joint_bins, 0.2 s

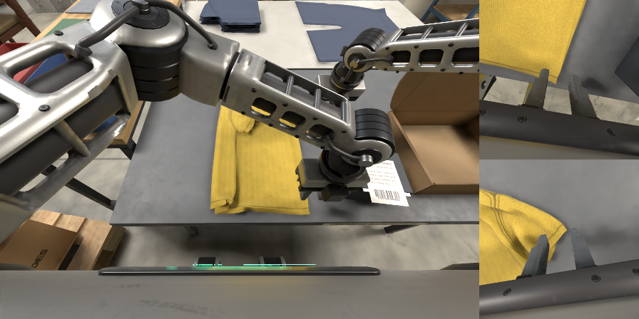R joints 97 43 -120 88 -96 55 49, 541 -248 63, 26 0 -97, 0 -100 0, 31. L joints 89 -20 -108 85 -90 73 106, 269 -167 58, 0 0 -100, 0 -100 0, 30. Torso joints 409. Base. Head 0 58. Camera 109 0 468, 53 0 -85, 0 -100 0

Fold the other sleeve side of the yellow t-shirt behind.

118 123 127 119 124 120 128 72 122 127 121 125 123 122 129 69 128 128 128 128 128 128
